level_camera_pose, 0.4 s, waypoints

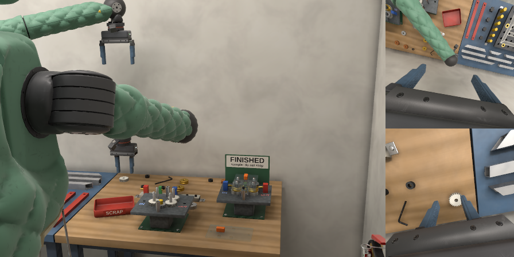R -316 661 1806, 0 100 -1, -98 0 20, 51. L -305 179 1760, 0 100 0, -98 0 19, 110. Base. Camera 718, -1 26 97, 100 3 0
R421665701500600499402500520051 L424545690500600500402500519110 B500500500

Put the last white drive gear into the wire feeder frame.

R417668707500600500402500520051 L423545690500600500402500519110
